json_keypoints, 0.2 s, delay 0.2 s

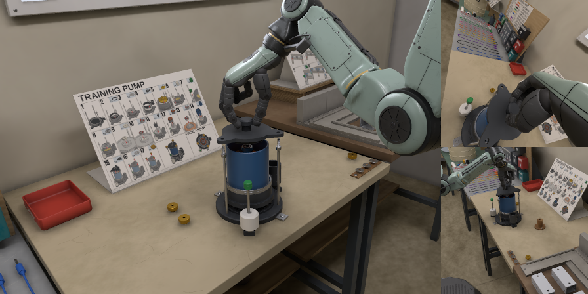R 537 42 236, 0 0 -100, 58 82 0, 24, tips 20 34 149, 30 77 150, 8 78 150, -13 52 67. Base. Camera -97 508 516, 78 -48 -40, -54 -84 -6
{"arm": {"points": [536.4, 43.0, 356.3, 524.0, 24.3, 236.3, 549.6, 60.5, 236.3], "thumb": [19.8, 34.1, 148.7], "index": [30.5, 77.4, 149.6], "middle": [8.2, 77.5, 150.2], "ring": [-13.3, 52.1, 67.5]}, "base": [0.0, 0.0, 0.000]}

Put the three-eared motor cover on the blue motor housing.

{"arm": {"points": [535.7, 43.7, 346.3, 527.8, 30.0, 226.5, 544.6, 54.1, 226.2], "thumb": [22.7, 65.8, 137.6], "index": [28.1, 63.3, 144.8], "middle": [7.6, 60.6, 143.1]}}
